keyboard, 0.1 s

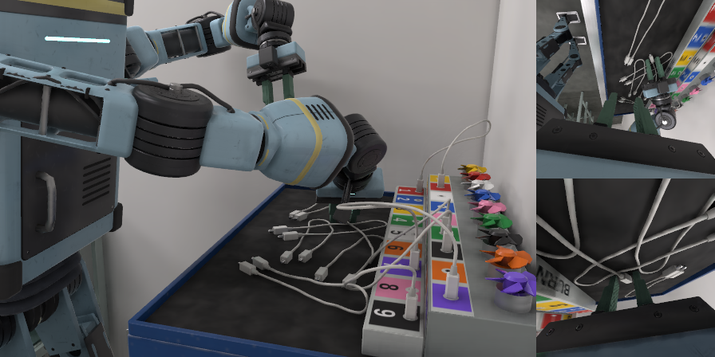R 142 294 909, 2 77 64, -100 0 4, 26. L 22 104 1000, 6 86 -51, 88 -29 -38, 30. Base. Camera 310, 0 24 97, 100 0 0

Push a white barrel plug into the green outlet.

-
